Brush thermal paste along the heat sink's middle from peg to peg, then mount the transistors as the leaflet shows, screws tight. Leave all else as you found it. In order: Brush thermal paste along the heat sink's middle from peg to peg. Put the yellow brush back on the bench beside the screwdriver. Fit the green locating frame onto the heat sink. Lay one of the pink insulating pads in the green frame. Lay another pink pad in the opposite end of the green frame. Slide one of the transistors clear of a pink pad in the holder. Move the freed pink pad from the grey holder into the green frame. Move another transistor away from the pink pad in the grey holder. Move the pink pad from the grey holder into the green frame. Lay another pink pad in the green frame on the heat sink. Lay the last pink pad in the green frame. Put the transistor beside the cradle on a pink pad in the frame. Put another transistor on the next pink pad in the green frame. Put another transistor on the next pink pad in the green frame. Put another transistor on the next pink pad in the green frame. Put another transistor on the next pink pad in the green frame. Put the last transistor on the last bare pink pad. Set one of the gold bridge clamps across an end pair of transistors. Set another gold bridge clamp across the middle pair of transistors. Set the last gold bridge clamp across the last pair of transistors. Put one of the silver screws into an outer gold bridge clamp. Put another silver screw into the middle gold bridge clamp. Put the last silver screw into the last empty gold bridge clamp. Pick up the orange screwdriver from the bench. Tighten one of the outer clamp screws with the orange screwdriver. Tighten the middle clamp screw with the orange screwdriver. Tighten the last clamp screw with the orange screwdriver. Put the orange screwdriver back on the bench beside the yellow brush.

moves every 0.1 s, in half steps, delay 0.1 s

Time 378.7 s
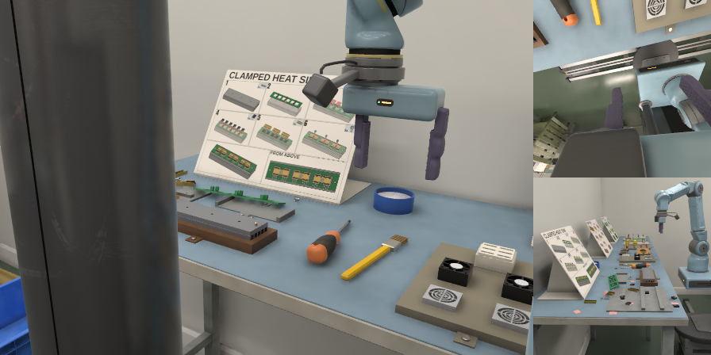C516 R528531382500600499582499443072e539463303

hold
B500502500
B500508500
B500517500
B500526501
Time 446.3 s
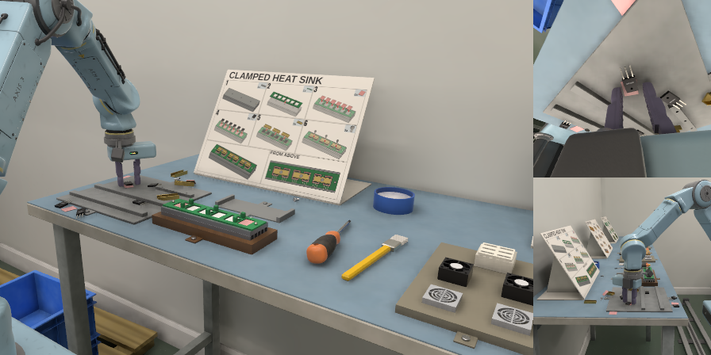C516 R416579509500600500590500543027e407481442

R500504500
R500504500500500500500
hold
R500504500500500500490
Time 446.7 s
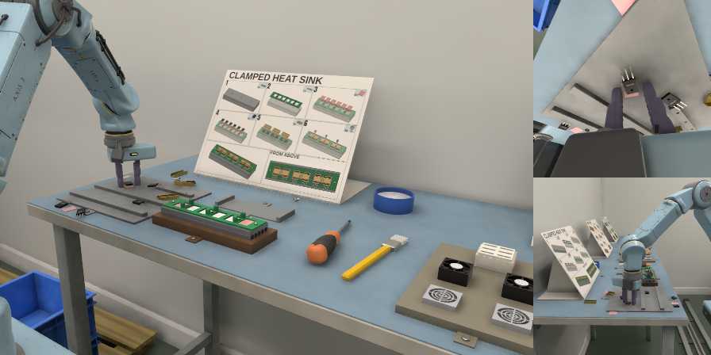C516 R416579509500600500590500543027e407482443

hold
hold
hold
hold
R500504500500500500496
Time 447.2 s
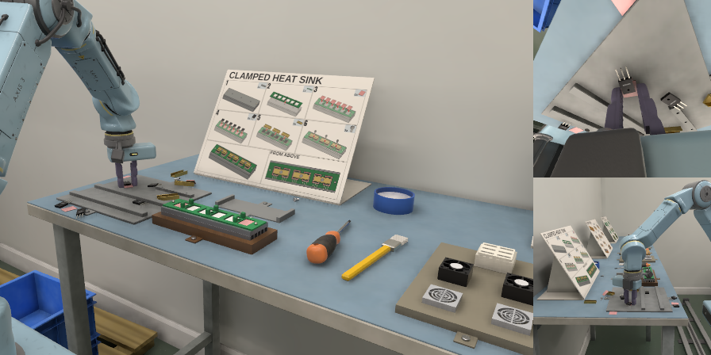C516 R416579509500600500590500543020e407482443

hold
hold
R500500500
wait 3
R500500500500500500510
R500500500500500500506
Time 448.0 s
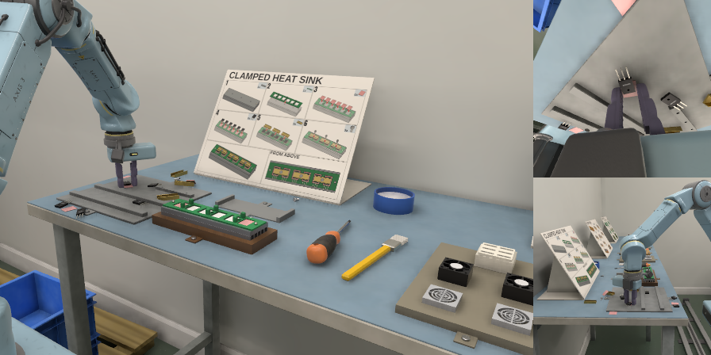C516 R416579509500600500590500543019e407482443

hold
hold
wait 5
R498500502
hold
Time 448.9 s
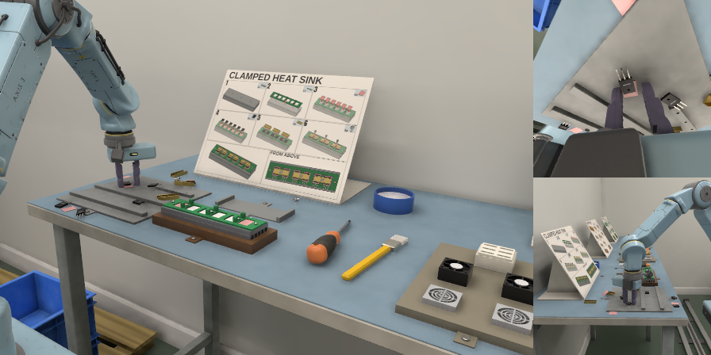C516 R416579509500600500590500543026e407482443

hold
hold
R500498498
hold
R500496500500498500500
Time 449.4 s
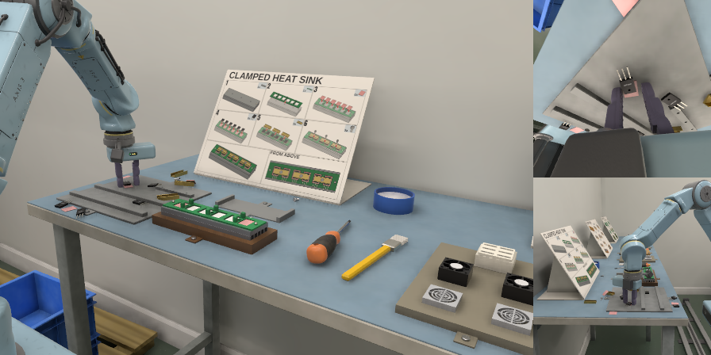C516 R415579509500600500590500543026e406481442

R498496504500496500500
R498496506500492500500
R496500508500488500500
R496500508500490500500
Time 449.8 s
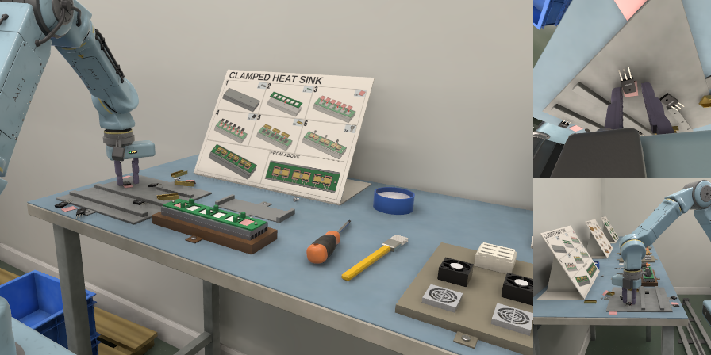C516 R415578510500600500588500548026e407482443

R498500506502492500500
hold
R500500500
hold
R500500500500500500487
R500500500
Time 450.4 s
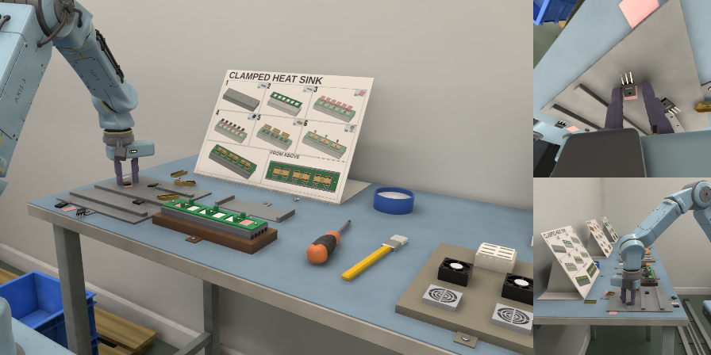C516 R415578511500600500586500551026e407482443

hold
hold
hold
hold
R500500500500500500495
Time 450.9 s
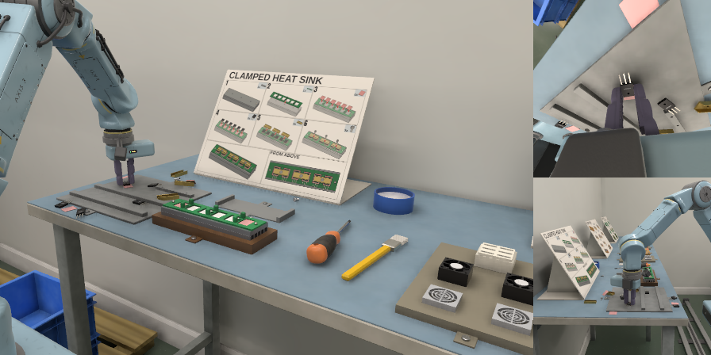C516 R415578511500600500586500551016e407482443

hold
hold
hold
R500490500
R502480500
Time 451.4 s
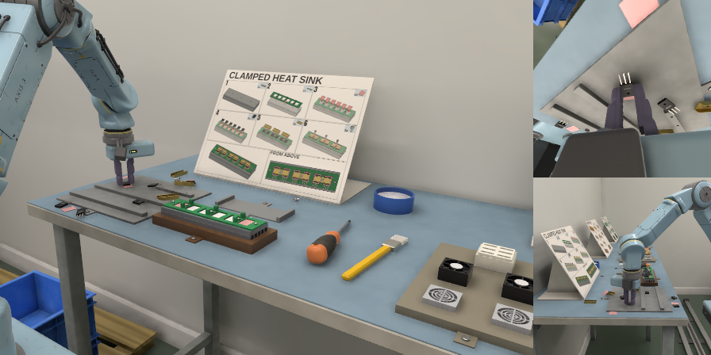C516 R415578511500600500586500551015e407482443

R508480502
R518490506
R534500515
R548508519
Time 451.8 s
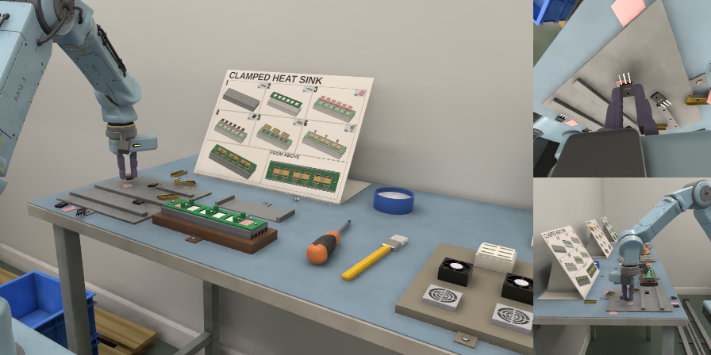C516 R419575513500600500586500552015e409482443

R544510517
R530510511
R514510506
R504510502
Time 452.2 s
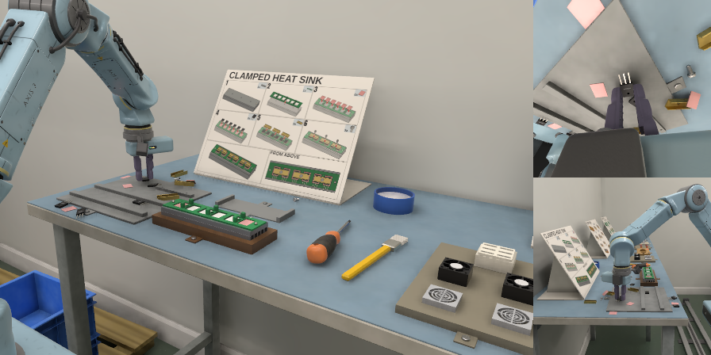C516 R426577515500600500586500551015e412485445

R500506500
R500504500500500500510
R500502500500500500506
hold
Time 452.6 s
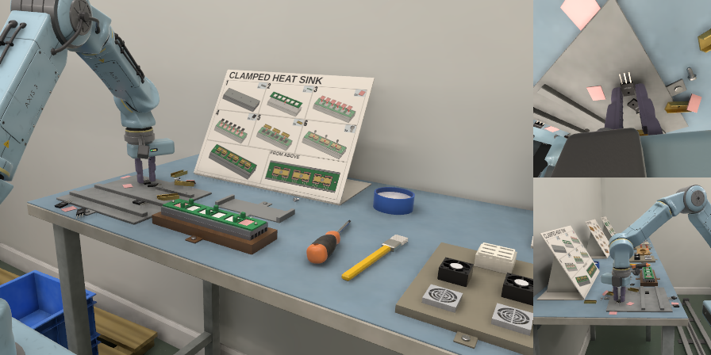C516 R426578515500600500586500551025e412485446

hold
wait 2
R498492500
R498482500
R498468498500498500500
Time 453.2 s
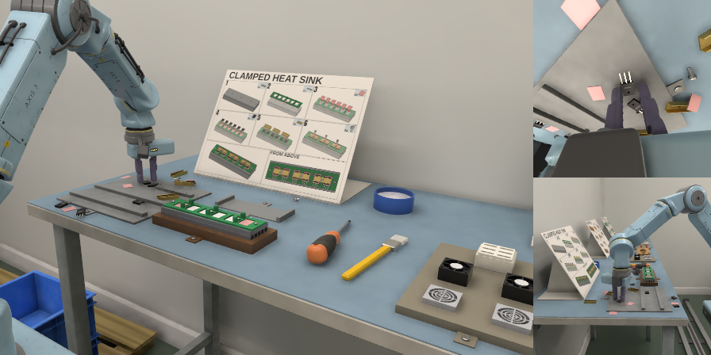C516 R426577515500600500586500551021e412485445

R498462498500494500512
R498472496500480500500
R496488494500462500500
R492496488498444500500
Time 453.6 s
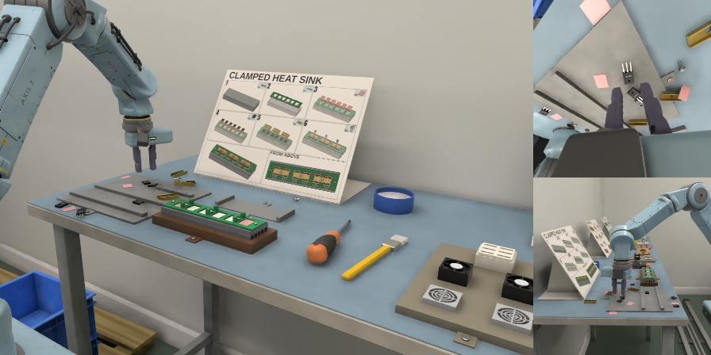C516 R425571515500600501580500561033e412482442

R490498486498428500500
R490498484500418500500
R490498484500414500500
R488496484500412500500
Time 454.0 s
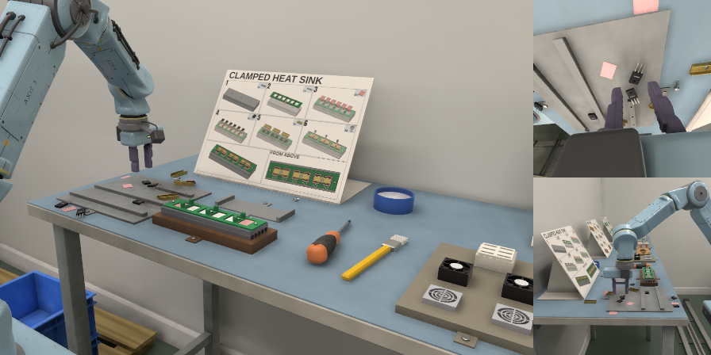C516 R423570511500600500536500593033e416481439

R488498484498414500500
R490498484498424500500
R490498488500434500500
R494500492500452500500
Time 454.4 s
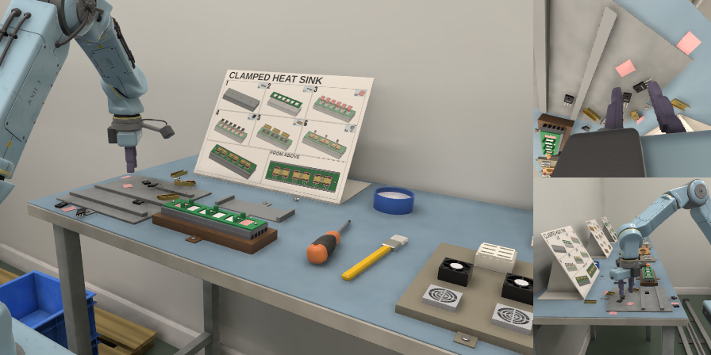C516 R420570508500600499475500597033e419480436

R498502496500470500500
R498508498500486500500
R498510498
hold
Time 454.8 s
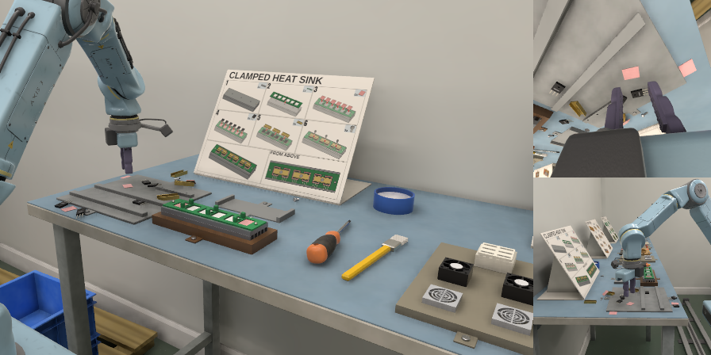C516 R420571507500600500456500590033e420480436

R500504500
hold
hold
hold
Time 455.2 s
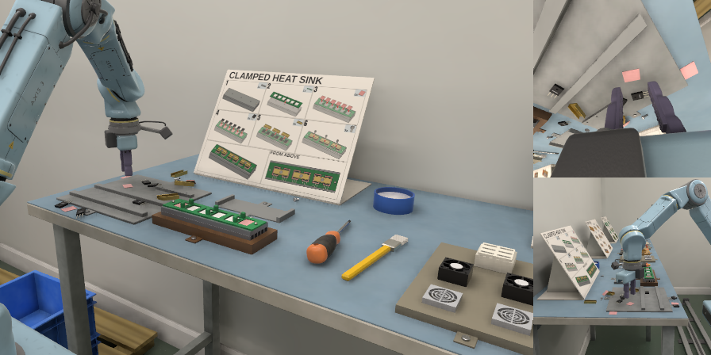C516 R420571507500600500457500590033e420480436

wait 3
R500508500
R500516500
R500524502500498500500
R500530502
R500528500500498502500
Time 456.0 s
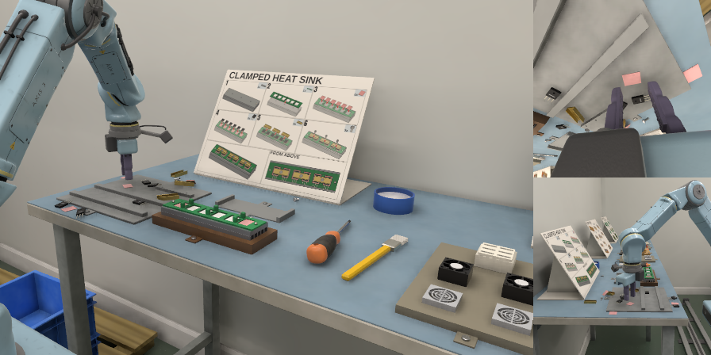C516 R419575507500600500456500590033e421482438

R498520500
R500512500
R500508500
hold
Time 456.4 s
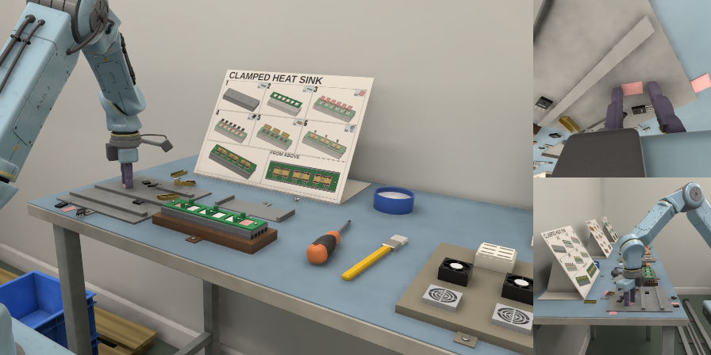C516 R419579508499600500455500589033e422483439

hold
R500502500500500500490
hold
hold
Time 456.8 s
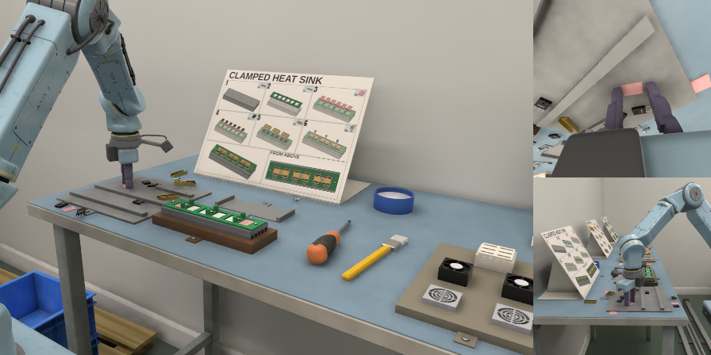C516 R419579508499600500455500589026e422483439

hold
hold
R500502500500500500496
hold
hold
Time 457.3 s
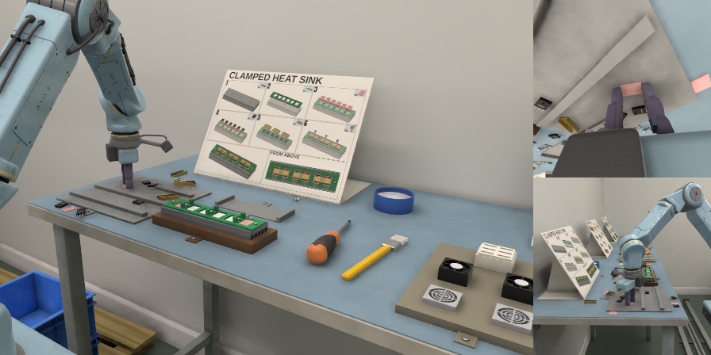C516 R419579508499600500455500589025e422483439

R500490500
R500474498
R504456496500502500500
R510450488500504500500
R524462472500512500500
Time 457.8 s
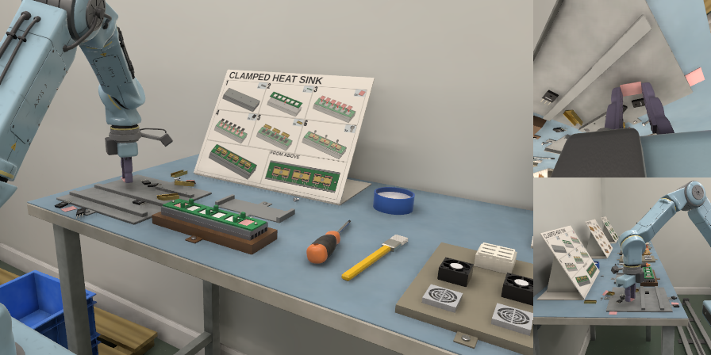C516 R420572507499600500456500590025e421480435

R543478455500520500500
R563490435498530500500
R573492421500536500500
R581492411500538500500
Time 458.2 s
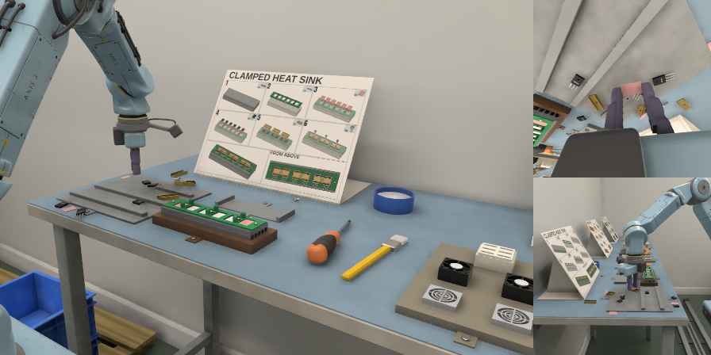C516 R430568495499600500473500596025e421474424

R584492409500538500500
R581492411500540500500
R581492411500540500500
R581492413498538500500
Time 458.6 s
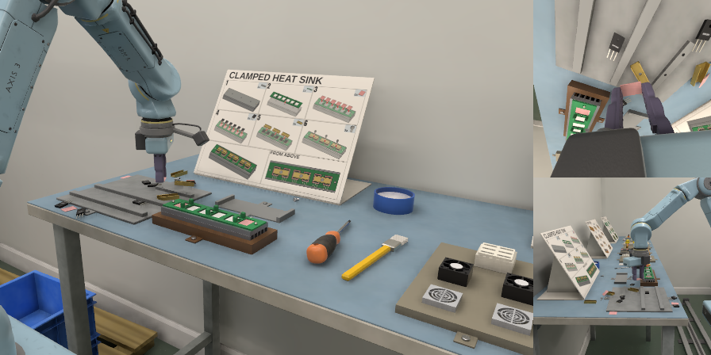C516 R448566475499600501503499600025e422469411

R581492413498538500500
R581492411500538500500
R583492411500538500500
R579492415500538500500
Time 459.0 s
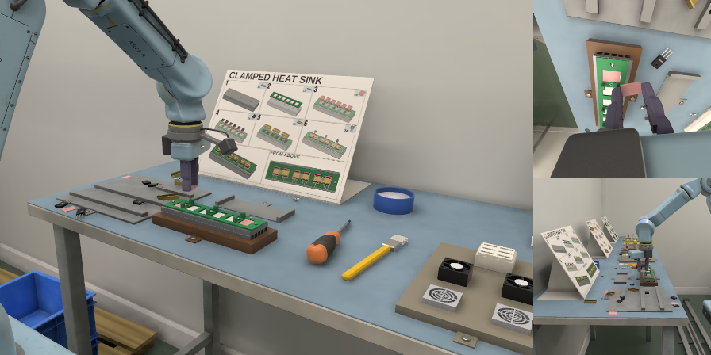C516 R463565458499600500528500596025e422468405

R573494419500536500500
R559498435500528500500
R543506455498520500500
R522514476498512498500
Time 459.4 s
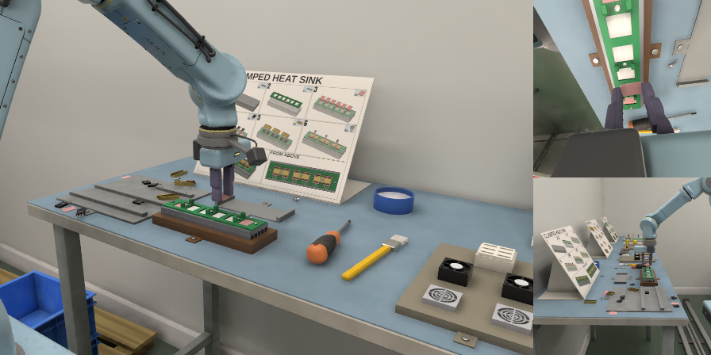C516 R480564440499600501553500585025e426468399

R510520490
R502518496
R500514500
hold
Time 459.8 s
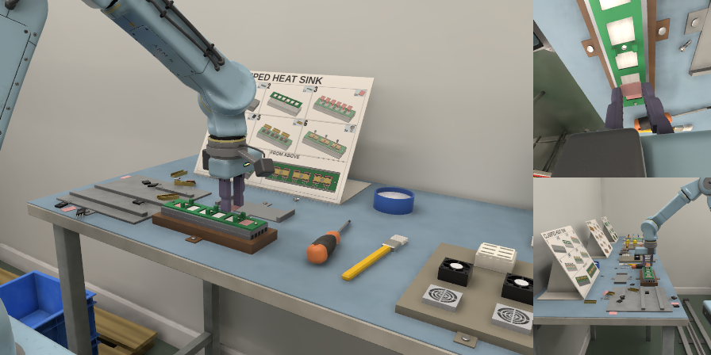C516 R482567438500600500556500583025e428468399

R500502500
hold
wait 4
R500502500
R500504500
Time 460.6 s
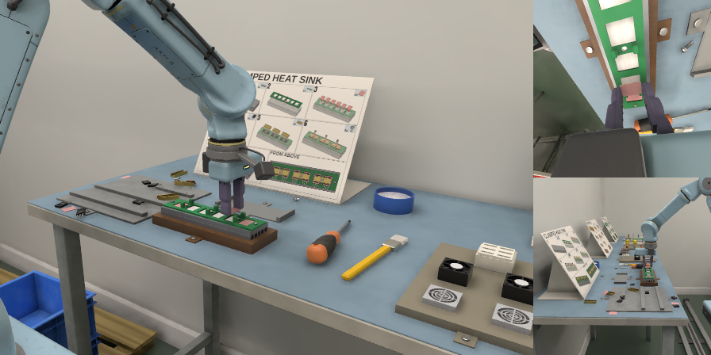C516 R482568438500600500556500583025e428468399

R500506500498502498500
R500506500
R500506500
R500506500
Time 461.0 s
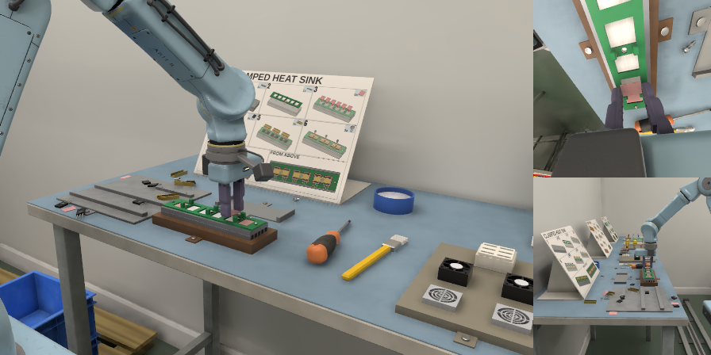C516 R482569438501600499557500582025e428469400

R500508500
R500508500
R500506500
R500504500
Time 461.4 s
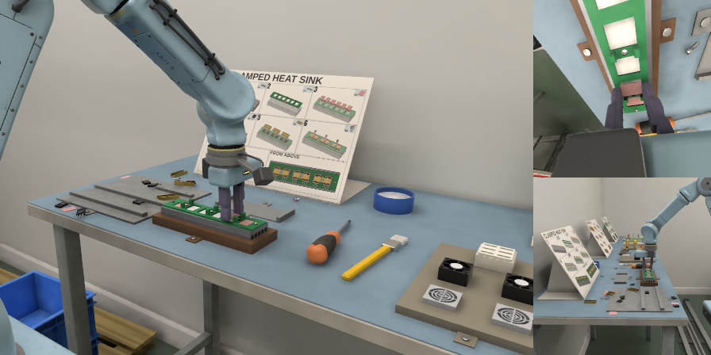C516 R482571438501600499557500582025e429469400

hold
hold
hold
R500500500500500500510
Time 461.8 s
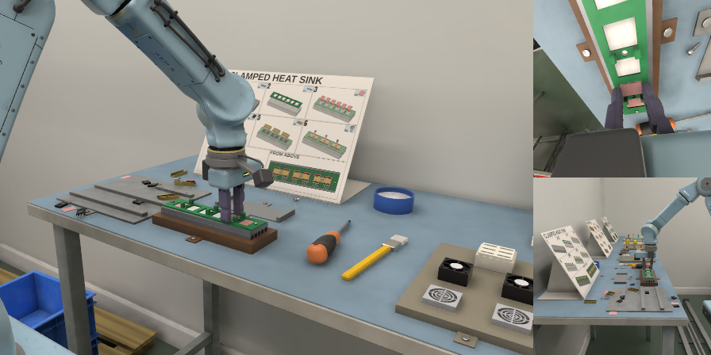C516 R482571438501600499557500582025e429469401

R500500500500500500503
hold
hold
hold
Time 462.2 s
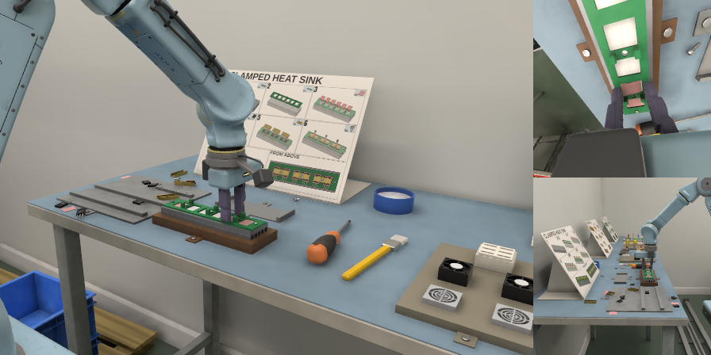C516 R482571438501600499557500582029e429469401

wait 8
R502500500
R502500502
hold
hold
